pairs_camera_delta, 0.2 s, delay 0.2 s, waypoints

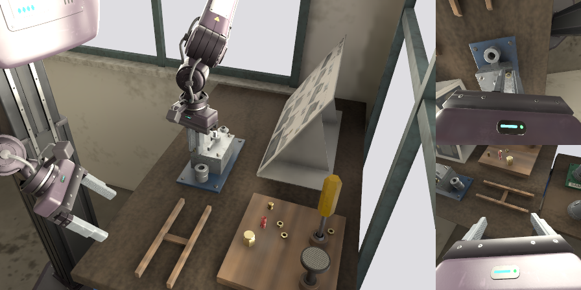R -222 133 702, 68 55 48, 9 60 -80, 98. L -58 6 946, 0 80 60, -83 -34 45, 14. Base. Camera 1463, 0 -80 -60

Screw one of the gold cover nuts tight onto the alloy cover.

R: position x=+0 y=+0 z=+0 | L: position x=+1 y=+0 z=+0 rotation rx=+0.0 ry=+0.2 rz=-0.1 grip=+11 | base forward=+0 left=+0 turn_left=+0.0
